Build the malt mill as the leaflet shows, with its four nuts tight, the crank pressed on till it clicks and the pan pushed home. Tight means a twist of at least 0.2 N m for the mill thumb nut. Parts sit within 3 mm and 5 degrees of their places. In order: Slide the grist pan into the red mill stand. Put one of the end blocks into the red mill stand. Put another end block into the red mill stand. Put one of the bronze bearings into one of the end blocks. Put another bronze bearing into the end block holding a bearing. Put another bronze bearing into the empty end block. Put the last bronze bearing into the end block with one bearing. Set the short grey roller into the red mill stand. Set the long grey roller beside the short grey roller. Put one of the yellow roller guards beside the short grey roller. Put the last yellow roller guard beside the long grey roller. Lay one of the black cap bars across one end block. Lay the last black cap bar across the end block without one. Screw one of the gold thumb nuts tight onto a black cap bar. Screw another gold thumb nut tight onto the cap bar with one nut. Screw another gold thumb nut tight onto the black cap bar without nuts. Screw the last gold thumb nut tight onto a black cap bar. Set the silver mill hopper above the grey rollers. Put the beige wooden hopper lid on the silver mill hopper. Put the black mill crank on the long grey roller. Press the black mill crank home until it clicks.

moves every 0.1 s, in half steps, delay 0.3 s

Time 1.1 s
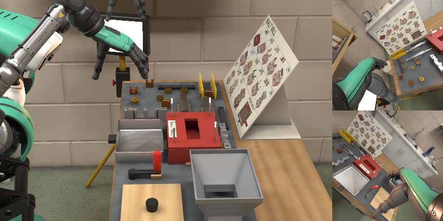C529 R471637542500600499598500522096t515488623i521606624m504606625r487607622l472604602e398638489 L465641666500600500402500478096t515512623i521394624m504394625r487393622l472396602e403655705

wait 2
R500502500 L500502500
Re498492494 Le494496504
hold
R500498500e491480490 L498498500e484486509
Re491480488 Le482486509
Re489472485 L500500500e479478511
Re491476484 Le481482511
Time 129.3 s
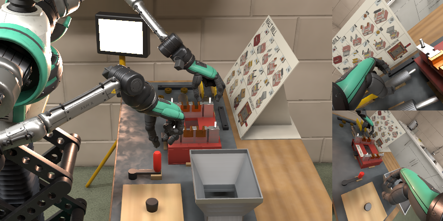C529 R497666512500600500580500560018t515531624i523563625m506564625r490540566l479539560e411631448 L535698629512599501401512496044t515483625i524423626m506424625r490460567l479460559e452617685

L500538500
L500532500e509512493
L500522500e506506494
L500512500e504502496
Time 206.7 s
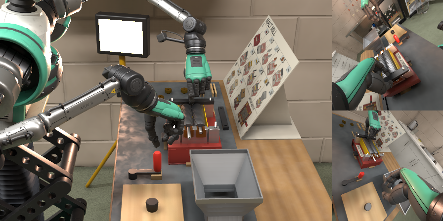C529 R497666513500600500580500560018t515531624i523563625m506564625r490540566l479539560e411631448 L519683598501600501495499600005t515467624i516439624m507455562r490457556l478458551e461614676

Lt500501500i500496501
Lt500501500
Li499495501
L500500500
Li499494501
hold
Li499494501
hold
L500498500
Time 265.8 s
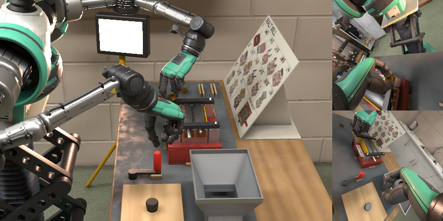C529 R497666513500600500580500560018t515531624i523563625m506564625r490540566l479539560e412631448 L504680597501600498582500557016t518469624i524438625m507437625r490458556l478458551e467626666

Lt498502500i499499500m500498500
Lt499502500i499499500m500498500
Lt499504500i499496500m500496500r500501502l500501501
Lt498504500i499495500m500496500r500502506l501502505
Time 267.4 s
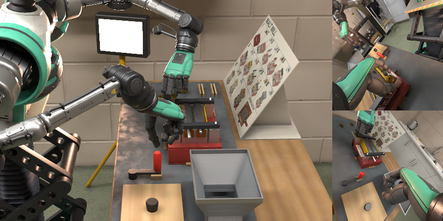C529 R497666513500600500580500560018t515531624i523563625m506564625r490540566l479539560e411631448 L505679597501600499528501596031t516476624i524430625m507430625r490460565l479461559e458624679

L498500498498418500500
L498500498500420500500e494492504
L498500500500420502500e502522500
L500500500500410502500e517548491
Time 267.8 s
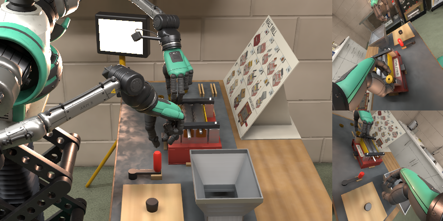C529 R497666513500600500580500560018t515531624i523563625m506564625r490540566l479539560e411631448 L505679597500600499459501591031t516476624i524430625m507430625r490460566l479461559e449618688

L502498500502394502500
L500500500502382502500
L502496498502376502500
L502498498502374502500t499496500i500505500m499505500
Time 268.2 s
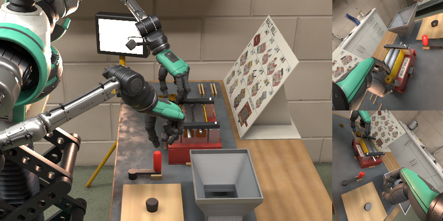C529 R497666513500600500580500560018t515531624i523563625m506564625r490540566l479539560e411631448 L505679596500600498415501553031t516476624i524430625m507430625r490460566l479461559e449620688

L500500500504374504500e577502397
L498500500504388504500i500505500m500505500e561474404
L498500500504412502500t500497500i500505500m500505500e542456421
L498498500504442502500t500497501i500505500m500501500
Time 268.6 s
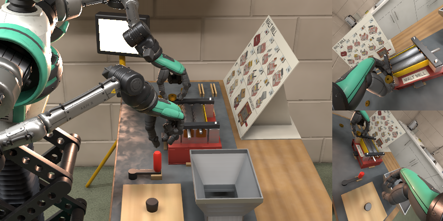C529 R497666512500600500580500560018t515531624i523563625m506564625r490540566l479539560e411631448 L505679596500600496404499471029t515475624i524431625m507431625r490460566l479461559e462624675

L496498502504472502500t500499500i500506500
Li500501500m500503499
L498500500t501492497i499505498m500507497r500500499l500500499
L498500500500514502500t502483495i498508497m500510496r500500497l501500498e495488510
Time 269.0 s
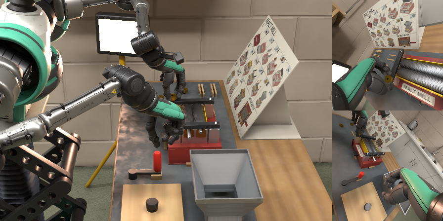C529 R497666512500600500580500560018t515531624i523563625m506564625r490540566l479539560e411631448 L505679596501600497440498420020t515472624i524438626m506434626r490460566l479461559e471619659

L498500500500538500500t502477492i497511495m499512495l501500497
L498498500500568498500t502479493r500500497
L498498502500598498500t501479493i498511496m500512495r500500497l501500497e455484577
L498498502498618498500t500480493r500500497
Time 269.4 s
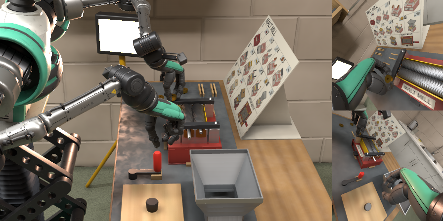C529 R497666512500600500580500560018t515531624i523563625m506564625r490540566l479539560e411631448 L505679596500600498441498420018t515470624i524439625m506436625r490460564l479461558e471618659

L498498502498624498500r500500497l500500498e425496595
L498498502498622496500i498509497m500511496r500499497l500500498
L500498502498616496500
L500498502498608496500e442502550
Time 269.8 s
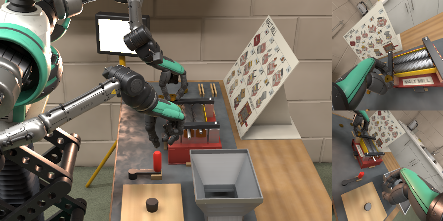C529 R497666512500600500580500560018t515531624i523563625m506564625r490540566l479539560e411631448 L505679596500600498405499469015t517469624i524441625m506437625r490460561l480461555e463616672

L502498502498598498500t499480493r499499498l500499499
L504498502496590498500
L506498500496584496500
L506496500496582496500t499479493r500498499l500499499
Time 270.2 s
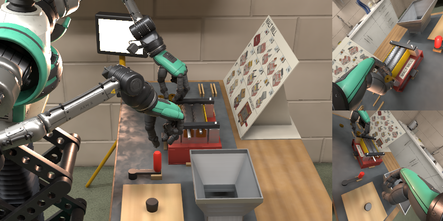C529 R497666513500600500580500560018t515531624i523563625m506564625r490540566l479539560e411631448 L504680596500600499413500549015t516469624i524441625m506436625r490459558l479461553e450616687

L506496500498584496500e519542489
L508498499498588498500e532560478
L508498499498604498500
L508496499498618498500
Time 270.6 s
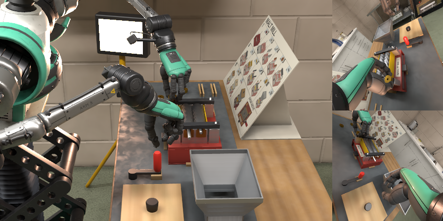C529 R496666513500600500580500560018t515531624i523563625m506564625r490540566l479539560e411631448 L504680597500600499456501590015t516470624i524441625m506437625r490458556l479460552e449618688

L508496497498624498500t496479492l500499500e572518421
L506498494498626498500e572506409
L506496494498626498500e569492400
L507496492498620498500t497486496i499506498m500506498
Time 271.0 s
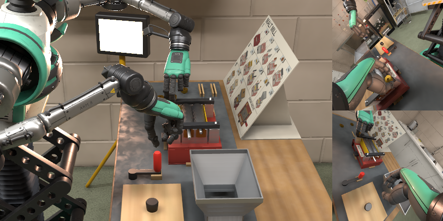C529 R496666513500600500580500560018t515531624i523563625m506564625r490540566l479539560e411632448 L504680597501600499526501597015t518470624i524441625m506437625r490457556l478459551e457628681

L505496492500598498500t499497499i500501499m500502499e542488419
L503496490500568498500t500501500i499500500m500500499e526488444
L503496492500536500500t499502500i499500500m500499500
Lt498502500i499500500m500499500
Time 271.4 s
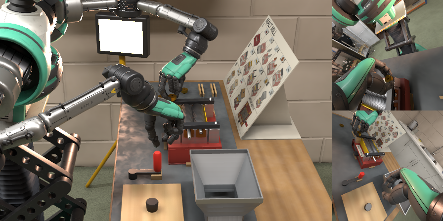C529 R497666513500600500580500560018t515531624i523563625m506564625r490540566l479539560e412631448 L504680598501600498590500543016t518469624i524440625m507437626r490457556l478458551e469628662

L500498498500502500500t499502500i499500499m500497500
Lt499505500i499495499m500494500r500501502l500501502
Lt498504500i499494499m500495500r500500504l500501503
Li499494500r500501504
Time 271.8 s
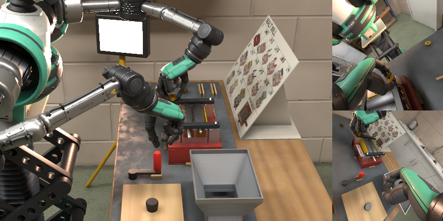C529 R497666512500600500580500560018t515531624i523563625m506564625r490540566l479539560e411631448 L505679597500600498599500513021t518472624i525436626m507435626r490457556l478458551e472626655

L500500500500488500500t498501500i500498500r500503504l501501505
L500500500500464500500r500503504
L500500500500434502500r500502504
L500500502500406502500i500501500r500500502l500500502e463502572
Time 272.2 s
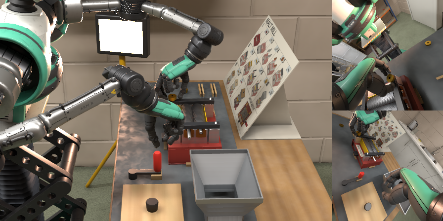C529 R497666512500600500580500560018t515531624i523563625m506564625r490540566l479539560e411631448 L505679596500600497599500513031t517476624i523430625m507430626r490458559l478459554e472626655

L500500502500388502500r500500502
L498498502498380502500e437496594
L498498500498380504500r500499502
L498498500498380504500r500499501l501501501e431482577
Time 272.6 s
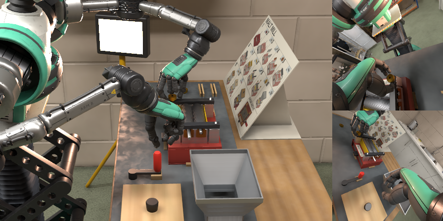C529 R497666512500600500580500560018t515531624i523563625m506564625r490540566l479539560e411631448 L505680596501600498585500552031t515476624i524430625m507430626r490461564l478460558e469628664

L500498500498386502500
L498498500498398500500
L498498500498408500500
L498498498498412500500
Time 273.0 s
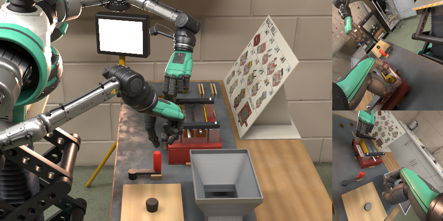C529 R497666513500600500580500560018t515531624i523563625m506564625r490540566l479539560e411631448 L505680597500600499518501598031t515476624i524430625m507430626r490460566l478461559e457626681

L498498498500414502500
L498500498500414502500t500498500i500502500m500504499e500512500
L500500498502404502500t500493500i500507500m500506499e515548491
L500500500500394502500t500491500i500509500m500505500e532554474
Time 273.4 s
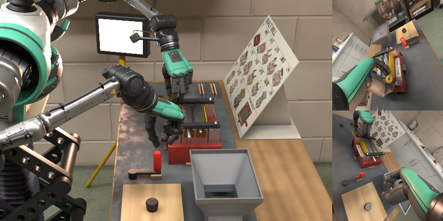C529 R497666513500600500580500560018t515531624i523563625m506564625r490540566l479539560e411631448 L505679597500600498452502588031t515476624i524430625m507430626r490460566l479461560e448621689

L502498500500404500500t499497500i500504500m500504500
L502498498502426500500t500501500i500499500m499500500
L502498498502458500500t502487496i499504498m499505498r500500499l500500499
Lt503473490i498512496m499512495r500500497l500500497
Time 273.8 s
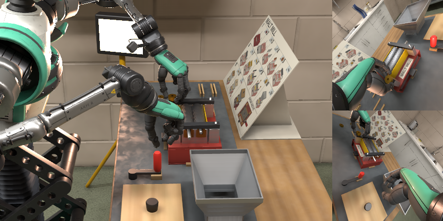C529 R497666513500600500580500560018t515531624i523563625m506564625r490540566l479539560e411631448 L504680597499600498408500539022t515472624i524436625m507435625r490460566l479461560e450627687

Lt504468487i498515495m500514494l501500497
L500500502502500500500t504467485i498513495m500515493r500500497
Lt504467485i498513495m499516493r500500497l501499497
Lt503469486m499515493
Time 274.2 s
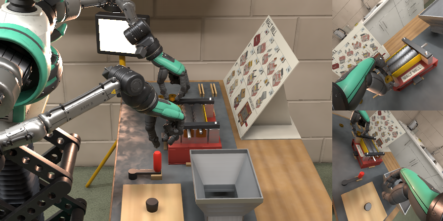C529 R497666512500600500580500560018t515531624i523563625m506564625r490540566l479539560e411631448 L505679596500600497400501505016t515470624i523440624m506437625r490460565l479461558e456629682

L502498502500512500500t503471487i498512495r500500497l500500498
L502498502500528500500t502473489i498511496m500513494r500500497l500500498
L502500502500550500500t501475490i499509497m499512495l500500498
L502500500500564498500t500476491m499511495r500499498l500499498
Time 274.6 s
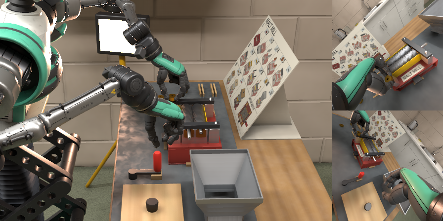C529 R497666512500600500580500560018t515531624i523563625m506564625r490540566l479539560e411631448 L504679596501600498400501505014t516468623i523441624m506437624r490460561l479460555e456629682

L502498500500560498500t500477492i499508497m500510496e470490526
L502498500500546498500t499478492m501509496r499499498l500499499
L504498500500526500500t499479492r499499499l500499499
Li499507497
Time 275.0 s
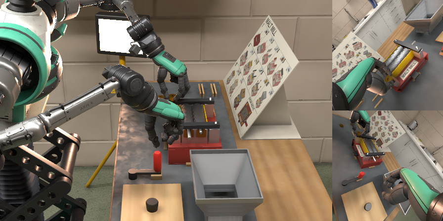C529 R497666513500600500580500560018t515531624i523563625m506564625r490540566l479539560e411631448 L504679596500600498406501534015t517469624i523440624m505438624r490460558l479460552e451629686

Lt498479492r500498499l500499499
L504498500498502498500t498477491i499508497
Lt499476490m499510495
Lt499475490i498509497
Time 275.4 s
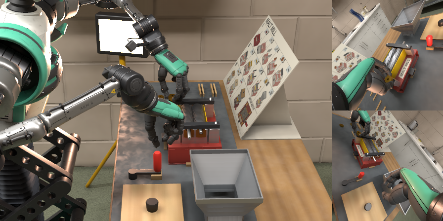C529 R497666513500600500580500560018t515531624i523563625m506564625r490540566l479539560e411631448 L504679596500600498415501553015t517469624i523440624m506438624r490459557l478459551e449627688

L504498500500502500500
L504498502500516500500t498474490m500511495
L504498502500530500500i499510496
L504498504500540498500
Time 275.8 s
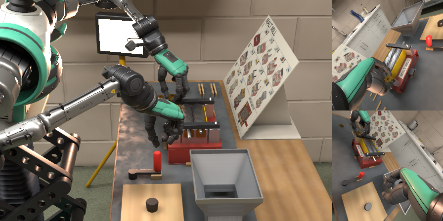C529 R496666513500600500580500560018t515531624i523563625m506564625r490540566l479539560e411631448 L504679596501600497416502554015t517469623i523440624m506438624r490457556l478458551e448628689

L506498502500540498500
L506498502500528498500
hold
Lt497475490i498509497m500510496
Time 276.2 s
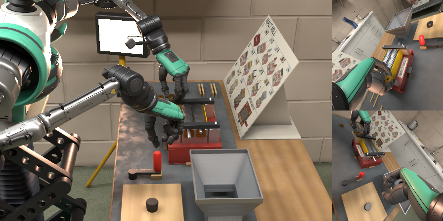C529 R497666512500600500580500560018t515531624i523563625m506564625r490540566l479539560e411631448 L504679597500600498426502567015t517469624i524440624m506438624r490457556l478458551e447628690

hold
L506498502500502500500
L506498502500512498500t496476490
L506498502500522498500
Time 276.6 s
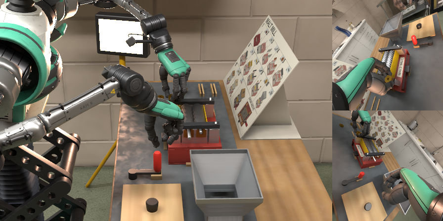C529 R496666512500600500580500560018t515531624i523563625m506564625r490540566l479539560e411631448 L504679597500600498435502576015t517469624i524440624m506438624r490457556l478458551e447628690

L506498502500536498500
L506498502500546498500
L506498502500544498500t495477491
L506498500498534498500e508500495
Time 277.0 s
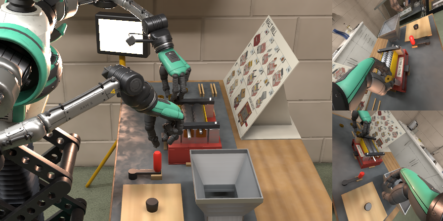C529 R496666512500600500580500560018t515531624i523563625m506564625r490540566l479539560e411631448 L504679597500600498441502580015t517469623i524440624m506437624r490457556l478458551e447628690

L506498500498520500500
L506498500500510500500
hold
hold
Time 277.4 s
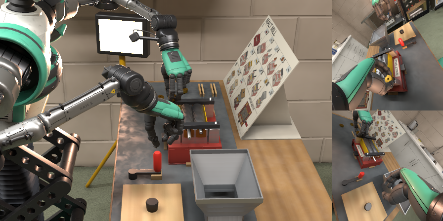C529 R496666512500600500580500560018t515531624i523563625m506564625r490540566l479539560e411631448 L504679597500600498465502594015t517469623i524440624m506437625r490457556l478458551e448629689

L506498500500512498500t494477491
L506498502500524498500
L506498502500538498500
L506498500498546498500
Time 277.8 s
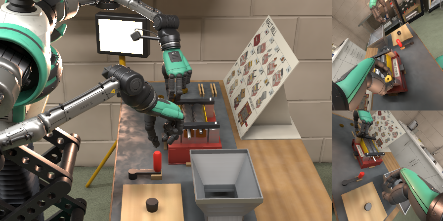C529 R496666513500600500580500560018t515531624i523563625m506564625r490540566l479539560e411631448 L504679597500600498468502595015t517469623i524440624m506437625r490457556l478458551e449628688

L506498500498544498500t493478491
L506498500500534500500
L506498498500520500500
L506498498t492477491
